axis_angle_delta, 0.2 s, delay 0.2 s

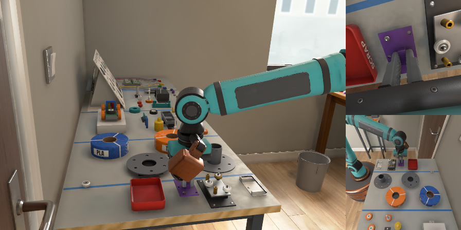R 687 -107 47, 0 0 -100, -99 -11 0, 11. Base. Camera 818 615 494, -11 -94 -32, -99 10 4

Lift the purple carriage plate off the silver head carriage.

position: 0.0 0.0 -2.7; gripper: 0.0
